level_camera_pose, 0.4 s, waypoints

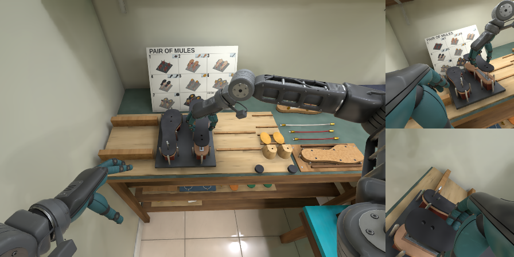R 34 501 421, -1 100 6, -100 -2 5, 48, tips 15 15 124, 23 79 125, 7 78 125, -10 43 56. L -166 416 151, 37 91 18, 2 18 -98, 96, tips 15 12 123, 21 -106 124, 4 -106 125, -13 -107 122. Head -46 50. Camera 1523, 0 77 64, 100 0 0
R509625355499600506400498505048t500500500i500500500m500500500r500500500 L459604288537591518502518402096t500500500i500500500m500500500r500500500 E500500

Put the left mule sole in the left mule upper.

R509627355499600507400498504035t505547483i498475494m499476492 E501500
